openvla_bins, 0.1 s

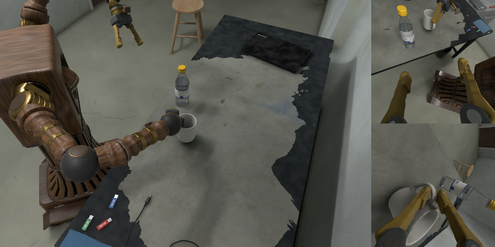R -50 -17 1061, 0 -10 99, 7 -99 -10, 14. L -240 -345 1141, 34 93 11, -61 30 -73, 100. Camera 914, 0 -63 -77

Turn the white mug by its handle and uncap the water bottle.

128 130 130 128 129 128 0 128 128 128 128 128 128 255
